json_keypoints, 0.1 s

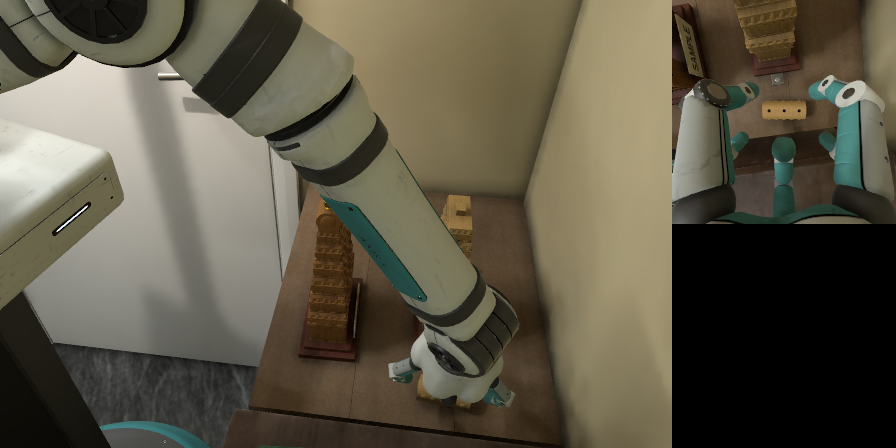R 585 286 95, -6 40 -91, 69 -64 -33, 74, tips 0 -58 147, 55 -17 146, 33 46 147, 12 -17 93, -55 -18 147. Base. Camera 623 -163 753, -31 67 -67, 91 42 0
{"arm": {"points": [592.9, 237.7, 204.8, 552.5, 316.0, 110.7, 617.9, 255.5, 79.6], "thumb": [0.0, -57.7, 146.8], "index": [54.5, -17.5, 146.4], "middle": [33.2, 46.4, 146.6], "ring": [12.1, -16.9, 92.8], "little": [-55.0, -17.7, 147.0]}, "base": [0.0, 0.0, 0.000]}

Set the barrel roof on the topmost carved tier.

{"arm": {"points": [592.0, 248.7, 185.0, 551.6, 327.1, 90.9, 616.7, 266.6, 59.8], "thumb": [0.0, -57.5, 146.8], "index": [55.2, -17.7, 146.9], "middle": [33.1, 46.1, 146.6], "ring": [12.1, -16.8, 92.8], "little": [-54.7, -17.7, 147.0]}}
